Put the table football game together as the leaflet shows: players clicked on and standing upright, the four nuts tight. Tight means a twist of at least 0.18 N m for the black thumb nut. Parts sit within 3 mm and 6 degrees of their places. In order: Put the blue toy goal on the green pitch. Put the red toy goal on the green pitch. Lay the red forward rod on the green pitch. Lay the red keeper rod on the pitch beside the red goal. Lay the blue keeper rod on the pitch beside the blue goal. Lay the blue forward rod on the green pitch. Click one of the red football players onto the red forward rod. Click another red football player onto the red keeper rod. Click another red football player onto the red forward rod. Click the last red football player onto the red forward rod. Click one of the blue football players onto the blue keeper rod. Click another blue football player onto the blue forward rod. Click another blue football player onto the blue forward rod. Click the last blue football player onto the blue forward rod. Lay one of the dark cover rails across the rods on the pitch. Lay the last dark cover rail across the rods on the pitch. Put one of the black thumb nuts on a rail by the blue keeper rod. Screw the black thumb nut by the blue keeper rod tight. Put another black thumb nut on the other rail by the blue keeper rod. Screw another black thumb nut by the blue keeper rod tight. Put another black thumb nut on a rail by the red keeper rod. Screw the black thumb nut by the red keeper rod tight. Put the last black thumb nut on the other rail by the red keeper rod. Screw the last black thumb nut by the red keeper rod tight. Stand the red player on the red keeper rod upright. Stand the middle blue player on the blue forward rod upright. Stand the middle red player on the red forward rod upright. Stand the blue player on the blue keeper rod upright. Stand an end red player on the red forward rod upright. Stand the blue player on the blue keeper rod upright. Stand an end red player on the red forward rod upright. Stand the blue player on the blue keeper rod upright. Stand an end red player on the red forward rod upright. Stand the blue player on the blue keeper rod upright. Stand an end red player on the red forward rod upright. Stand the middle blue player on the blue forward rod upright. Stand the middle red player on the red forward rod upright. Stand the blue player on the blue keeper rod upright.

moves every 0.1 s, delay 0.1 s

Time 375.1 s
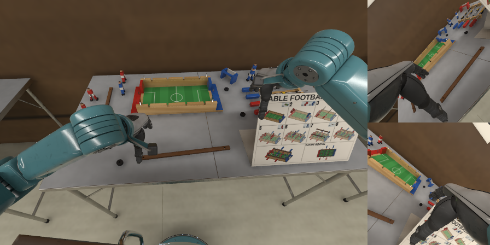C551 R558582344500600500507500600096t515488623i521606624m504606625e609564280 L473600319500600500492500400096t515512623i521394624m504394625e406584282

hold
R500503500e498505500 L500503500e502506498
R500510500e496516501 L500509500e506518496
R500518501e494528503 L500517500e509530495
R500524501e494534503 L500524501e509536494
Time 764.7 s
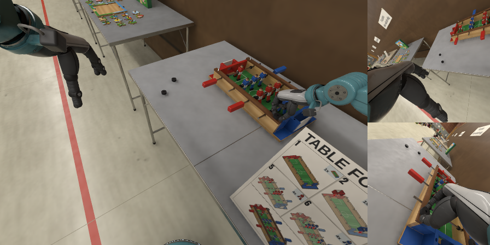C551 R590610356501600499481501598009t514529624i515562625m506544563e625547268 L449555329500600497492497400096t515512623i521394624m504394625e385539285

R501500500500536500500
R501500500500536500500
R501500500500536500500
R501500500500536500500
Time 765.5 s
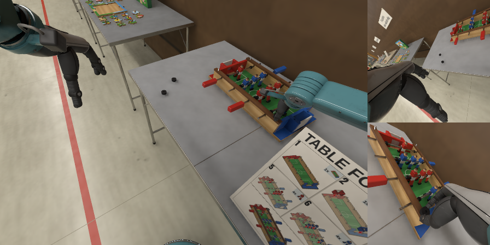C551 R590610356500600500571500570010t515528624i516562625m506544563e614552280 L449555329500600497492497400096t515512623i521394624m504394625e385539285

R501500499500536500500
R501500499500535500500
R501500499499535499500e472502520
R501500499499536499500
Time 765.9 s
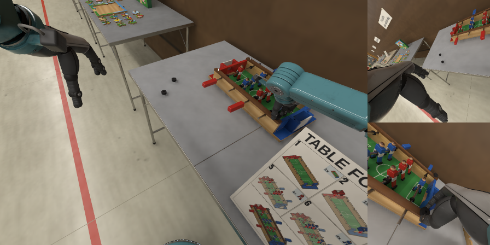C551 R590610355499600500598501519010t515528624i516562625m506544563e603555288 L449555329500600497492497400096t515512623i521394624m504394625e385539285

R501500499500536499500
R500500499500535500500
R500500499500526500500
R500500499500512500500
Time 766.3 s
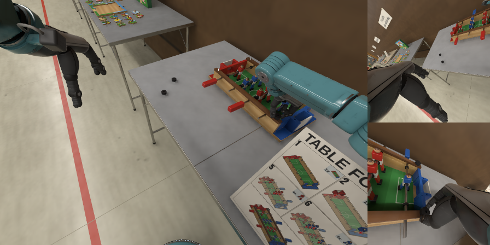C551 R590610355500600500597500474010t514528624i516562625m506544563e590555294 L449555329500600497492497400096t515512623i521394624m504394625e385539285

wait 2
Rt505529490m500501500
Rt504521494i503482493
R500500500t501506499i501494499
R500500501500498500500t500499500i500501500m500499500
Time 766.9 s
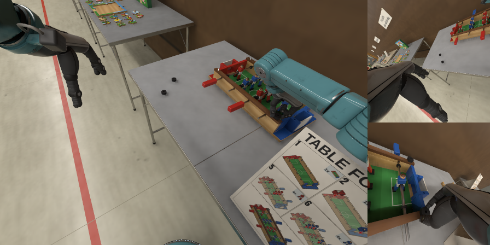C551 R590610355500600500595500469011t514527625i516562625m506545563e590555295 L449555329500600497492497400096t515512623i521394624m504394625e385539285

R500500501500496500500
R500500501500491500500t500499500i500502500
R500500501500474500500t500498500i500502500e525498488
R501500501500456500500t500495500i500506500m500500502
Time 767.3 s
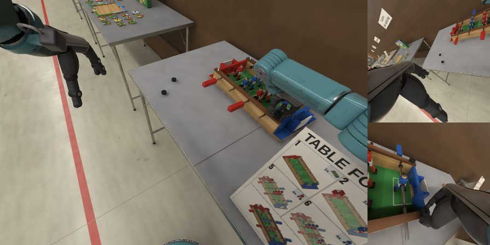C551 R590610356500600500599500487014t514525625i516565626m506544563e594555293 L449555329500600497492497400096t515512623i521394624m504394625e385539285

R501500500500448500500i499506500m500500506
R500500500500447501500t501498500m500501507
R499500501500447501500t501501500m500500506e539490471
R499500501500447501500m500500502
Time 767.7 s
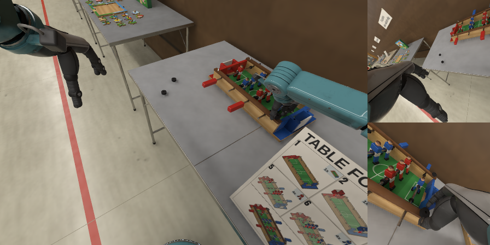C551 R590610356500600499581500559021t515522625i515571626m506544570e612553281 L449555329500600497492497400096t515512623i521394624m504394625e385539285

R499500501500447501500m500500502
R499500500500447501500m500500502
R499500501500447501500e521489477
R499499501500448501500m500500502
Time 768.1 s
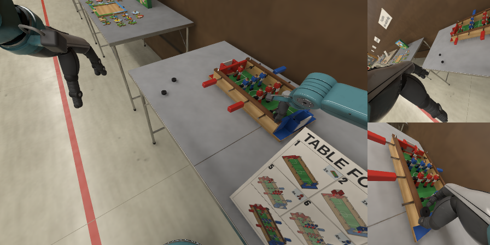C551 R589610356501600498516501599020t515523625i515571626m507543572e623549270 L449555329500600497492497400096t515512623i521394624m504394625e385539285

R500499501501454501500m500500502e508488493
R501499501501460501500
R500499501501462501500
R500499501500462501500
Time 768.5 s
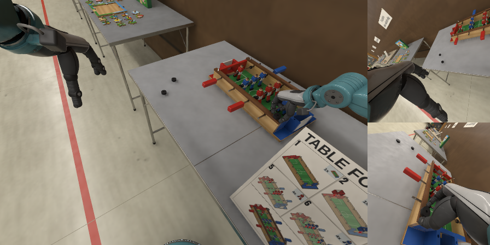C551 R590610356501600499455501590020t515523625i515571626m507543574e625546269 L449555329500600497492497400096t515512623i521394624m504394625e385539285

R499499501500462500500
R498500500500459500500
R499500500500453500500
R499500500500460501500
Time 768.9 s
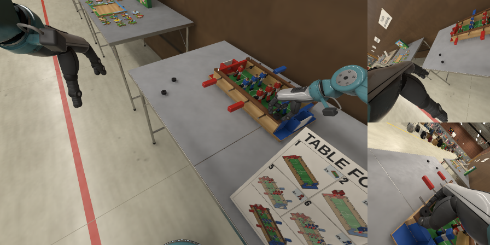C551 R589610356501600499417501556020t515523625i515571626m507543574e617550278 L449555329500600497492497400096t515512623i521394624m504394625e385539285

R498499500501479501500
hold
R501500499500499499500
hold
